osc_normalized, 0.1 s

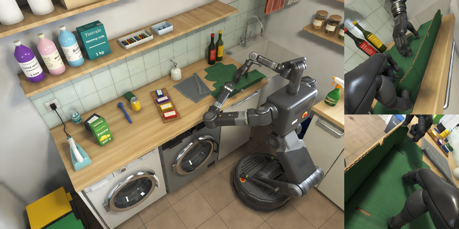R 547 -156 15, 2 3 -100, 1 100 3, 96, tips 15 -10 122, 21 106 124, 4 106 125, -13 107 122, -28 104 102. L 482 33 44, 21 -26 -94, -59 73 -34, 30, tips 17 -16 107, 16 -78 107, 6 -44 74, -10 -40 66, -21 -39 59. Base. Camera -590 1220 1401, 61 -35 -72, -56 -82 -8

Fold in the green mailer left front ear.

[0.000, 0.000, 0.000, 0.000, 0.000, 0.000, -0.79, 0.000, 0.000, 0.000, 0.000, 0.000, 0.000, 0.000, 0.000, 0.000, 0.000, 0.000, 0.000, 0.000, 0.000, 0.000, 0.021, -0.028, 0.012, -0.004, 0.004, -0.109, 0.36, 0.000, 0.000, 0.000, 0.000, 0.000, 0.000, 0.000, 0.000, 0.000, 0.000, 0.000, 0.000, 0.000, 0.000, 0.000, 0.000, 0.000, 0.000]
